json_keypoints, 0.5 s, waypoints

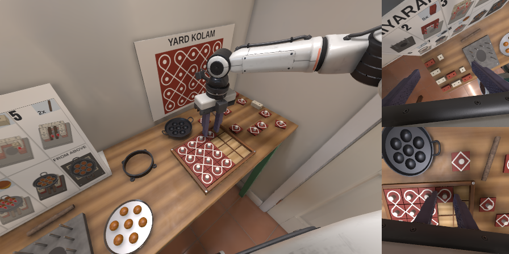R 502 -204 38, 0 0 -100, 18 -98 0, 40. L 276 430 238, 0 0 -100, 0 -100 0, 128. Base. Head -16 45. Camera 148 -22 449, 68 -19 -71, -27 -96 0
{"right": {"points": [502.2, -204.1, 158.2, 496.9, -174.3, 38.2, 507.9, -233.7, 38.2]}, "left": {"points": [275.6, 430.4, 357.6, 275.8, 356.4, 237.6, 275.6, 504.4, 237.7]}, "base": [0.0, 0.0, 0.000], "head": [-0.278, 0.786]}

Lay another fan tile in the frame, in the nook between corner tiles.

{"right": {"points": [497.3, -283.3, 183.3, 498.0, -252.9, 63.4, 497.1, -313.3, 63.3]}, "left": {"points": [275.4, 430.3, 357.7, 275.6, 356.4, 237.7, 275.4, 504.4, 237.7]}}
